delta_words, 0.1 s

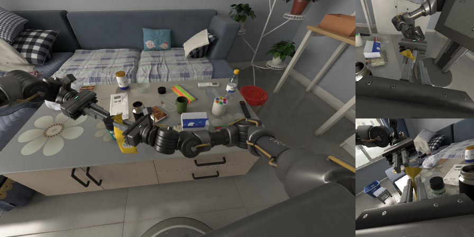R -224 394 363, -90 6 43, 43 14 89, 12. L -264 353 361, 89 30 -33, -35 1 -94, 14. Base. Camera 1098, 0 71 70, 100 0 0

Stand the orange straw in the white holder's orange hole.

R away 1 tipaway 0 open 37 L down 1 away 1 tipaway 0 B500500500
